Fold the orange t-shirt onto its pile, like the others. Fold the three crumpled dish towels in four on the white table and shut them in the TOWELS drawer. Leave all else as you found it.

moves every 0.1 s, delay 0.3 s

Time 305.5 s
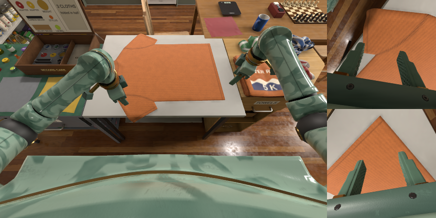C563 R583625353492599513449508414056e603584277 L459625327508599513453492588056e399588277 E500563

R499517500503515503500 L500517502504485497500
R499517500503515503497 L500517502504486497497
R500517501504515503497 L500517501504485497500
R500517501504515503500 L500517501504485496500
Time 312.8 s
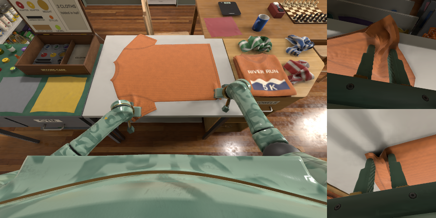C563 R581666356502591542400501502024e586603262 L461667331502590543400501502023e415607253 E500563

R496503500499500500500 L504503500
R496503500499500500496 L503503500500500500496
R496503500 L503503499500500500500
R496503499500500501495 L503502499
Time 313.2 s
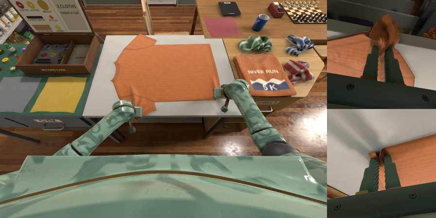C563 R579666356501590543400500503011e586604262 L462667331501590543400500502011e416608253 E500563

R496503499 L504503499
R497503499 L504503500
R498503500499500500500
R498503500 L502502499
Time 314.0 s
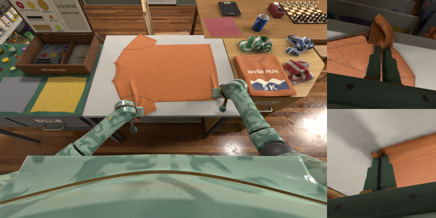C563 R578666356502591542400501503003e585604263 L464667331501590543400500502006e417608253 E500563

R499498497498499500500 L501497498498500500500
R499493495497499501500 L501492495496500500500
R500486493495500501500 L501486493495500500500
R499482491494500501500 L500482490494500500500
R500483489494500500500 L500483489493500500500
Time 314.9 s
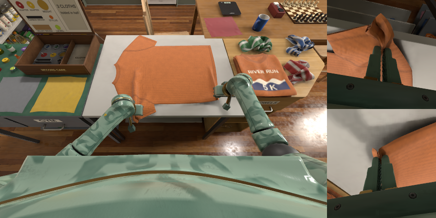C563 R577659351501594533400500502003e586604262 L464659326501594533400500502005e418609252 E500563

R500490484493500500500 L500490485493500500500
R500491483493500500500 L500491485494500500500e503501497
R500492482493500500500 L500492484494500501500e504501497
R499492481493500500500 L500492483493500501500
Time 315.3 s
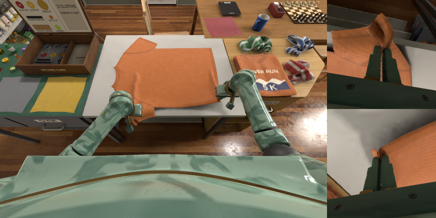C563 R577654345500597524400500502003e586604261 L464655320501597523400501503005e420609251 E500563

R499493480493500501500 L500492483493500500500
R500493479493500501500 L499493482493500500500
R500494478493500500500 L500494481493500500500
R500494478494500500500 L500495480493500500500
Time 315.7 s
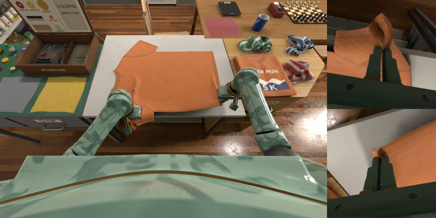C563 R577651338500599515400500502003e587604259 L464651314501599514400500503005e422610249 E500563

R500495477494500500500 L500495480494500501500
R500496475493500500500 L500496479494500501500
R499497474493500500500 L500496478493500500500
R499498473493500500500 L500497477493500500500e510502487
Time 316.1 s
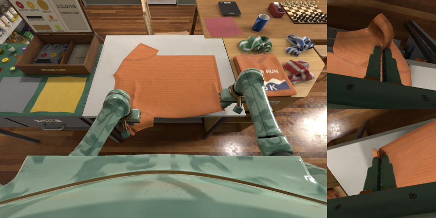C563 R577648329499600506400499502003e587605256 L463649306501600505400501503005e425611245 E500563

R500498474493500500500 L500498478494500500500
R500498479494500500500 L500500482495500500500
R500499484496500500500e508498494 L500500487496500501500
Re507498497 L499500493
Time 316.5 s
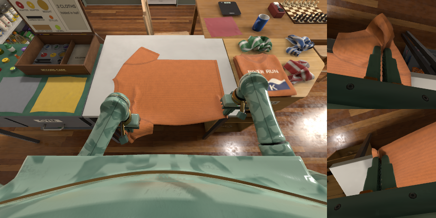C563 R576647318500600496400500502003e588606250 L463647297500600496400500503005e429612239 E500563

R500500497 L500500497499500500500
hold
L500500500
hold
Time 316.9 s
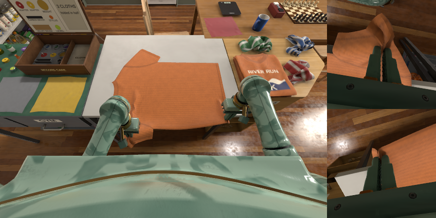C563 R576647312499600492400500502003e590606247 L463647292500600491400500503005e432613235 E500563

hold
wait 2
Re504498502 L500493502e493499507
R500499500499501500500 L500486505e467495526
R500498501e509495503 L500480508500499500500e448488544
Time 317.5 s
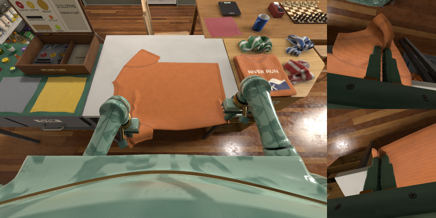C563 R576647312499600492400500502003e591606247 L463647292500600491400500503005e433613235 E500563

Re510495503 L498478510e448482550
R500498501 L498477511e460478549
R501498500 L500477512e469476545
R500498500 L500480514500499500500e478477539
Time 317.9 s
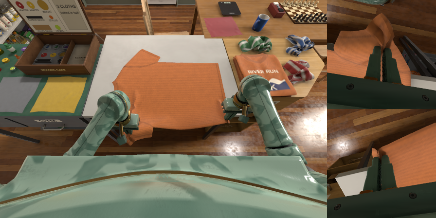C563 R576647312500600491400500503003e593605248 L463641294500600491400500502005e421610245 E500563

R500498500 L499482516e484478535
R500498501 L500484517e488480531
R500498501 L500484519e492480528
R500498501 L500486521e495481526
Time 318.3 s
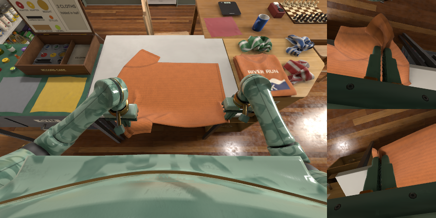C563 R576646313499600491400500503003e594604249 L463633300499600491400500502005e408601264 E500563

R500498501 L500487523e497481524
R500498502 L500489524e499482523
L500490525e500484520
R500499501 L500493521e501488516
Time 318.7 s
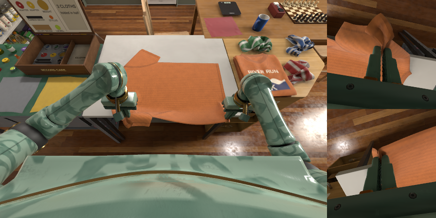C563 R576645313499600491400500503003e595603249 L463627308499600491400500502005e404593276 E500563

L500495515e502491510
R500499500 L500498508e501496505
L500499502
hold
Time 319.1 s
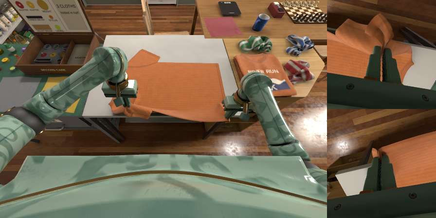C563 R576645314499600491400500503003e595603250 L464623318500600491400500502005e404586285 E500563

R500499500
hold
hold
hold
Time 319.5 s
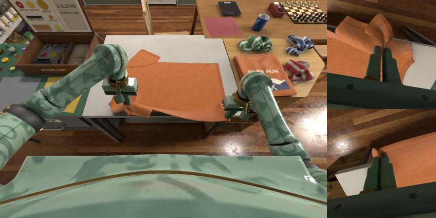C563 R576645314499600491400500503003e595603250 L464623319500600491400500502005e405585286 E500563

hold
B502500500
B506500500
B511500500
B516500500
B521500500
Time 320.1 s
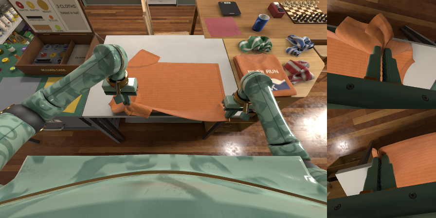C563 R576645314499600491400500503003e595603250 L464623319500600491400500502005e405585286 E500563

B525500500
B528500500
B529500500
B529500500
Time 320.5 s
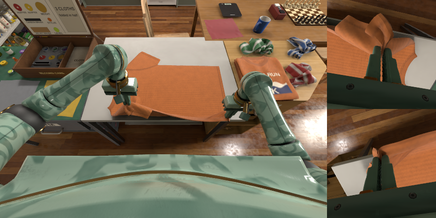C563 R576645314499600491400500503003e595603249 L464623319500600491400500502005e405585285 E500563

B527500500
B525500500
B521500500
B516500500
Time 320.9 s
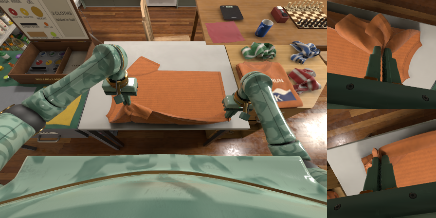C563 R576645314499600491400500503003e595603249 L464623319500600491400500502005e404585284 E500563

B511500500
hold
hold
hold
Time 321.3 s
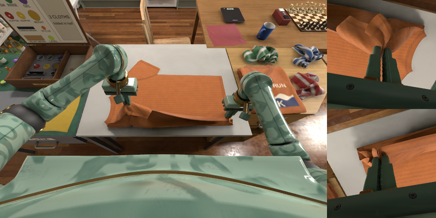C563 R576645314499600490400500503003e595603249 L464623319500600491400500502005e404585285 E500563

hold
hold
hold
hold
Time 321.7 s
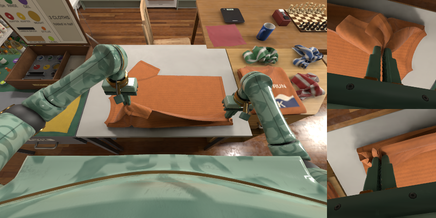C563 R576645314499600491400500503003e595603251 L464623319500600491400500502005e405585287 E500563

hold
hold
hold
hold
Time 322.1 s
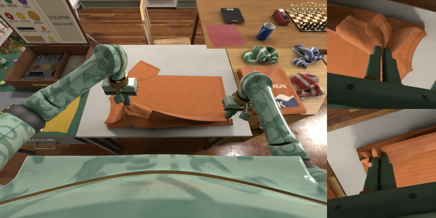C563 R576645314499600491400500503003e595603250 L464623319500600491400500502005e405585286 E500563

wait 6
R500499500 L500499500
Re504503502 Le498500504
Re507505503 Le496501507
R500499500e510506504 L500499499e495502508
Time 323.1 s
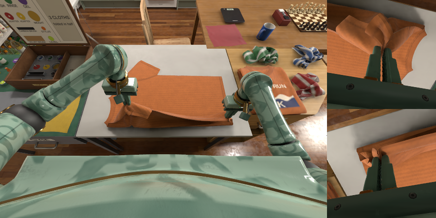C563 R576645314499600491400500503003e595603250 L464623319500600491400500502005e405585286 E500563

R500498500e512506505 Le495502509
Re515506507 Le495503511
R500499500e517506508 Le494503513
Re520505510 Le494502514
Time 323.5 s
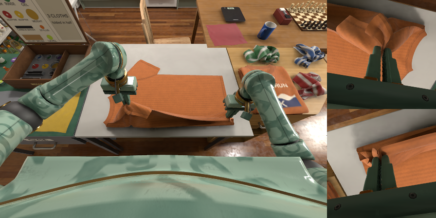C563 R576642313499600491400500503003e597602251 L464620318500600491400500502005e403582288 E500563

Re521504511 Le494502515
Re521504511 L500498500e494503515
R500498500e520503512 Le495503515
Re519502512 L500499500e495502514
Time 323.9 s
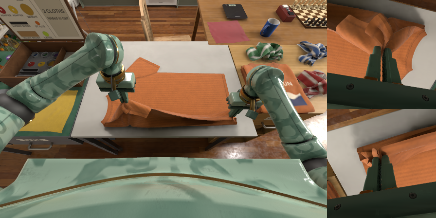C563 R576634311500600491400500503003e604597252 L464612316499600491400500503005e401576290 E500563

R500499500e518502511 Le495502514
Re517502511 L501500499e496502514
Re516502511 Le496503513
Re514502511 Le496503512
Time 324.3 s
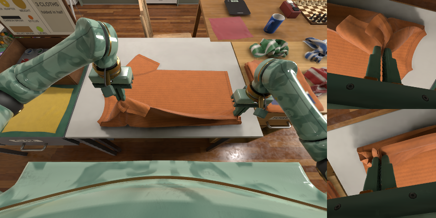C563 R576625308500600491400500503003e612590253 L464603313499600491400500503005e399569293 E500563

R500500500e513503511 Le496503512
Re510502509 L500500500e497502510
R500500500500500500500e508501507 Le498502507
Re506501505 L500500500500499499500e498501505
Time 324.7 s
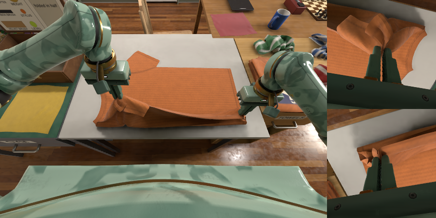C563 R576616304500600491400500503003e619582255 L464594309499600491400500503005e397561295 E500563

Le499502504
R500501500 L500500500500500500500
hold
R500500499
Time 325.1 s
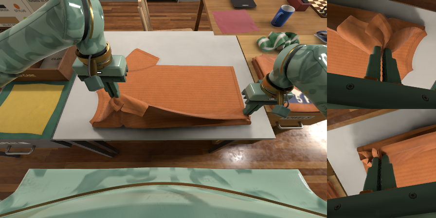C563 R576610302500600491400500503003e622576255 L464588307500600491400500502005e396555296 E500563

hold
hold
hold
L500500499
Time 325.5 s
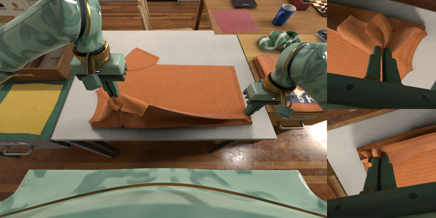C563 R576609301499600491400500503003e623575255 L464587307500600491400500502005e396554297 E500563

hold
hold
hold
hold
hold
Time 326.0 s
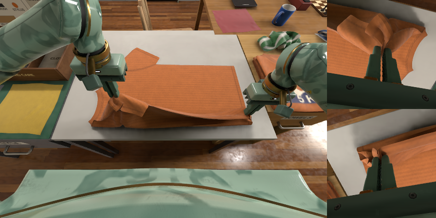C563 R576609301500600491400500503003e623575255 L464587306500600491400500502005e396554296 E500563

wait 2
R500500500498500500500 L500501503498500500500
R500501501496500500500 L500503507495500500500
R500502502493500500500e502489512 L500506510493500500500e503496503
R499503503491500500500 L500507512491500500500e503493505
R500503503490500501500e501486516 L500508514491500500500e505493506
R500504502490500501500 L501509514490500500500e507494506
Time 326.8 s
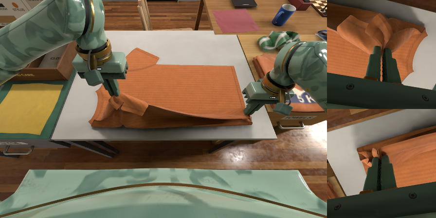C563 R576610301500599487400500503003e623574257 L464588308500599486400500502005e397555297 E500563

R501503502491500500500e499488514 L500510513491500500500e507495506
R499504502491500500500e498489515 L500511512491500500500
R500504503491500500500e497489515 L500511512490500500500
R500505503490500500500e496491515 L500512511490500500500e511500506
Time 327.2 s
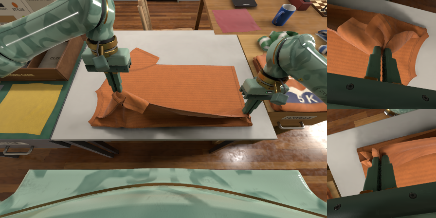C563 R576611302499596472400500503003e623569263 L464592314499596472400500502005e399552299 E500563

R500505503490500500500e495492515 L500512510491500500500e511498507
R499505503491500501500e494493515 L500513511491500500500e513500507
R499505503492500501500e494494513 L500514510491500500500
R500505502492500500500 L500514509492500500500
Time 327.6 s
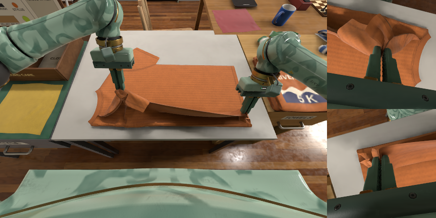C563 R576613304499591459400500503003e622565269 L464597319499591458400500503005e404552302 E500563

R500505502493500500500 L500515509494500500500
R500506502493500500500 L499516509495500500500
R500507503493500500500e492498512 L500517508494500500500
R500508503493500500500e491497512 L500518508494500500500
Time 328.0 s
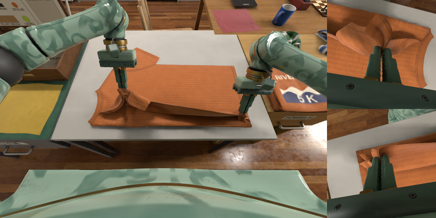C563 R576616305498585447400500503003e619562275 L464603323499585447400500503005e410552304 E500563

R500508503493500500500e491498512 L500520508495500500500
R500508502494500500500e490500511 L499521508495500500500
R499509502494500500500e489501511 L500522508494500500500
R500508503494500500500e489500511 L500521507495500500500
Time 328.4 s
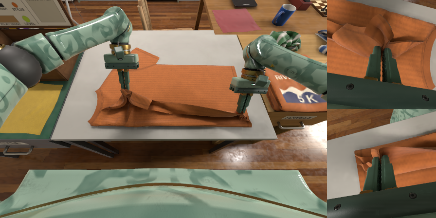C563 R576619306498579439400500503003e616562280 L464611327499580439400500503005e417556306 E500563

R500507502495500500500e490500510 L500517504496500501500
R500505501496500500500e493499507 L500512503497500501500
R500502500
L500502500
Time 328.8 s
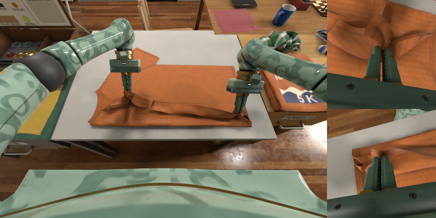C563 R576623307498573431400500503003e612562284 L464620330499574433400501502005e427560307 E500563

hold
hold
hold
hold
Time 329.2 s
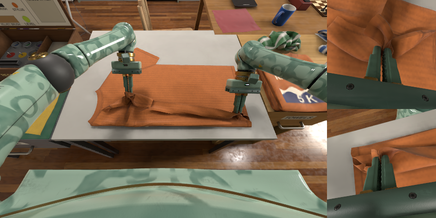C563 R576624308498571430400500503003e610562286 L465623331498573431400500502005e433562307 E500563

R500497497 L500493497501500500500
R500493495501500500500 L499487494502500500500
R500490493502500500500e509488497 L499481491503500500500
R500488492502500500500 L500477489504500499500e471485500
R501488491502500500500 L500476487504500499500
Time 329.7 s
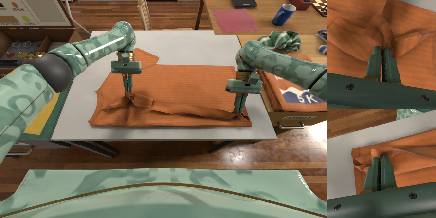C563 R576623307498571430400500503003e610562286 L465621330498574432400500503005e431562307 E500563

R501489490502500500500 L500478485503500500500
R501490490502500500500 L499480484503500500500
R501491490502500500500 L499482484503500500500
R500493490502500500500 L499485483504500499500
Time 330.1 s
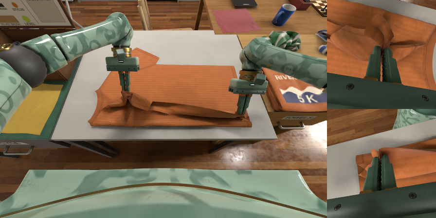C563 R577618304498573432400500502003e614557284 L464612326498578437400500503005e419556307 E500563

R500495490502500500500 L500488483504500499500
R501497490502500500500 L500491482503500500500
R501499490502500500500 L500494482503500500500
R501500490502500500500 L499496481503499500500
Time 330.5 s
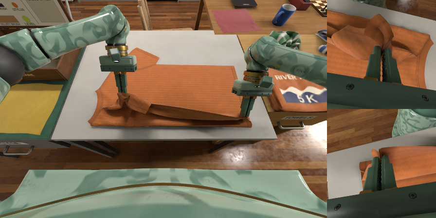C563 R577615300498576435400500502003e618555280 L464605319499581442400500503005e410552305 E500563

R501500490502500500500 L498496479503500500500
R501500489502500500500 L498496478503500500500
R501500489502501500500 L499497477502500500500e488503492
R501500489502501500500 L499497476502500500500e488505491
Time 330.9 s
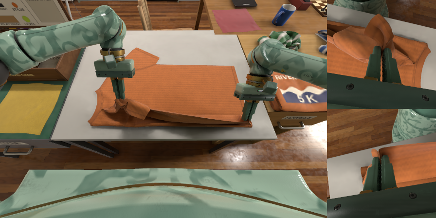C563 R577615296498578437400500502003e621554277 L463602311499584446400500502005e404551302 E500563

R501501489502500500500 L499498476503500500500
R501501489502500500500 L499498475503500500500
R502501490502500500500 L499499475503500500500
R501502491502500500500 L499499479
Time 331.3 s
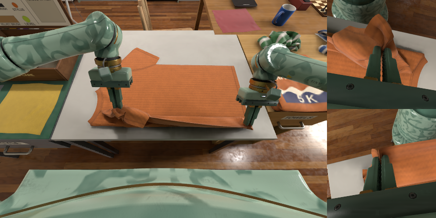C563 R577615291498580439400500503003e624554273 L462601302499586450400500502005e398552298 E500563

R501502493 L499500485501500500500
L499500492
hold
hold
